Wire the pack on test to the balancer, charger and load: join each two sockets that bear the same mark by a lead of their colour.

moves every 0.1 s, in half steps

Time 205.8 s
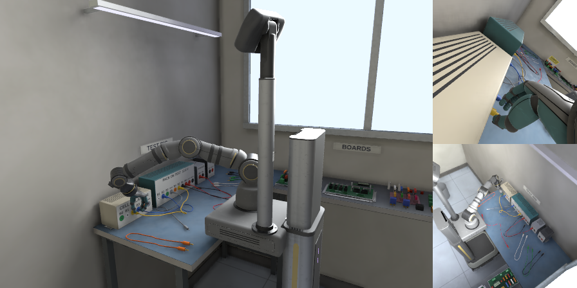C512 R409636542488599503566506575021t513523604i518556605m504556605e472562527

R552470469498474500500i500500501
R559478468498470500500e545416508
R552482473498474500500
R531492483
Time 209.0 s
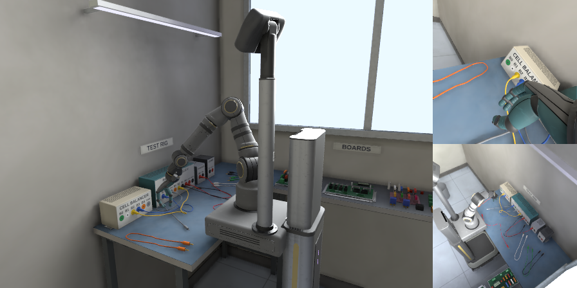C512 R442629537520597485405523521020t513523604i518555606m504555605e516526547

R540512495500442512500
R540512495500442514500
R541514495500442514500
R543516496498442514500
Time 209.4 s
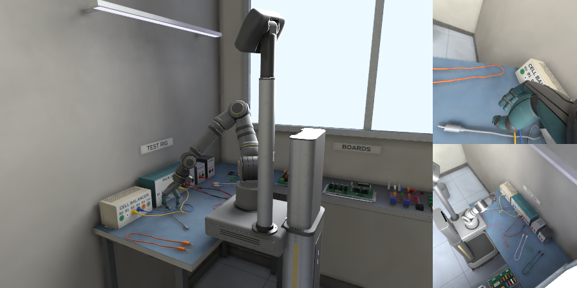C512 R450632536516598492403514482020t513523604i518555606m504555605e525531559

R546520494495444515500
R544522494493446515500
R538522493494456513500
R530520493496466509500
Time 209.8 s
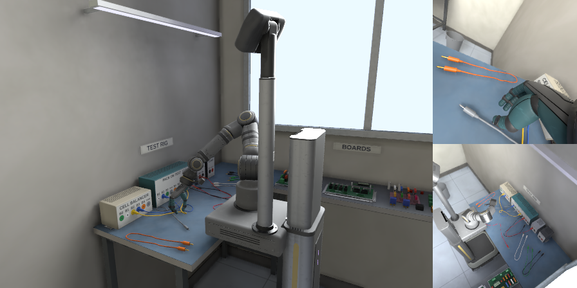C512 R457635535509599493412504453020t513523604i518555606m504555605e536544574

R519516495497478506500
R513512496498486502500
R506506499498492500500
R504502499500496500500
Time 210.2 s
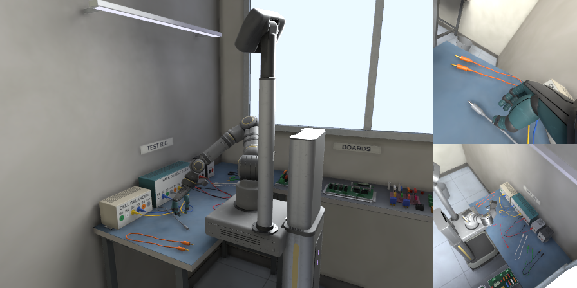C512 R459638534508599492416502445020t513523604i518555606m504555605e539551578

R500500500
R500500500
hold
R500502500
R505514493
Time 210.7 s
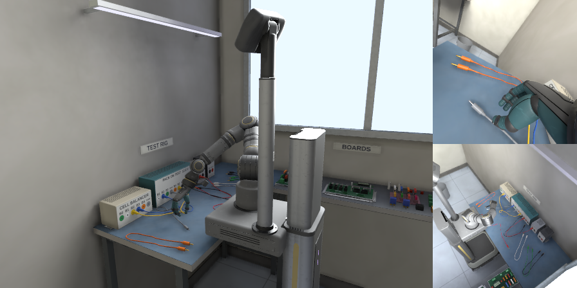C512 R459638534508599493416502445020t513523604i518555606m504555605e539551578

R511528484500502500500
R515544474
R515550474500502500500
R510548479500502500500
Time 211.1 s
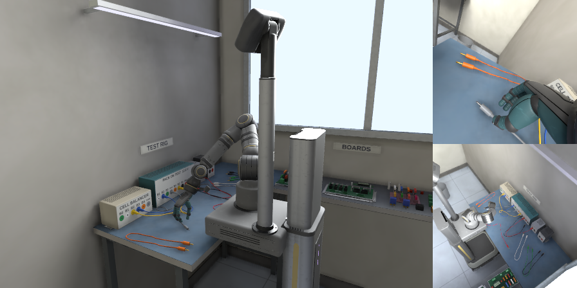C512 R461644530508599492416502446020t513523604i518555606m504555605e533548576

R506540491
R503532496
R502526500
R500516502
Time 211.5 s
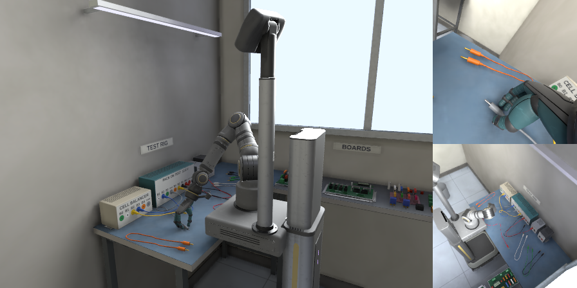C512 R462650529507599492415502447019t513523604i518555605m504554604e525545574

hold
Rt500501500i500501500
Rm500502502
hold
Rt500502500i500498500m500500502
Rt500505500i500496500m500498501
hold
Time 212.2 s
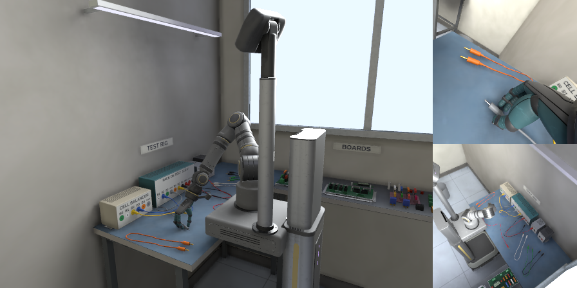C512 R462650529506600492416501446018t513523605i518554605m504553604e525545574

Ri500495500m500497501
Rt500507500i500494500
Ri500495500
Rt500508499i500495500m500496501
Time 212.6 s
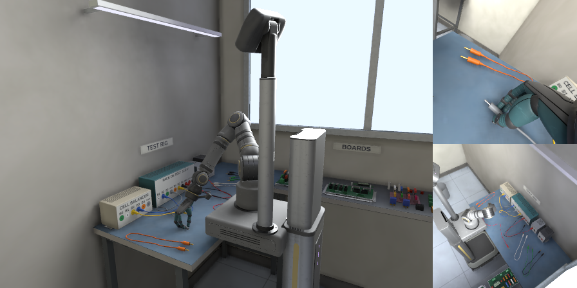C512 R462650529507600493416502446013t513525606i518548606m504552605e525545574

Rt500509499i500494500
Rt500510499i500494500m500496501
Rt500505498i500499499
Rt500505498i500500499m500495500
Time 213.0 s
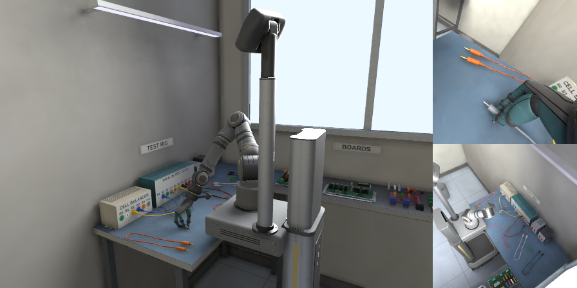C512 R462650529507600493416502446010t513525606i518545606m504551605e525545573

Ri500501499
Ri500501499m500496500
Rt500505499i500501499
Rt500504499i500501499m500496501
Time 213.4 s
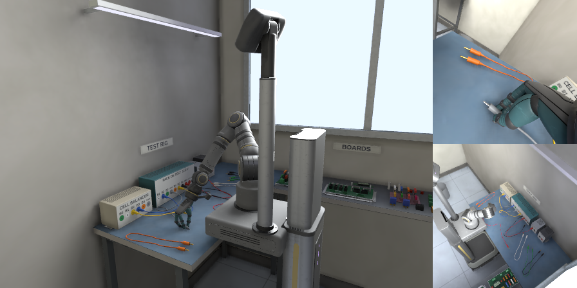C512 R462650529507600493416502446008t513526605i518545606m504547604e525545574

Ri500501499
Ri500501499m499496501
Rt500504499i500501499
Rt500506499i500493498m500501500
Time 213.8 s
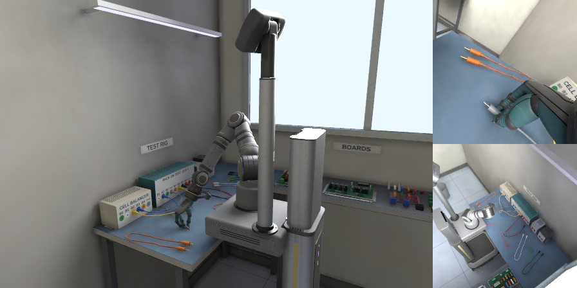C512 R462650528507600493416502446007t512525605i518544606m503544605e525545573

Rt501512497i499490496m500500499
Rt502517495i499487495m500498499
Rt502517495m500497499
R501508504
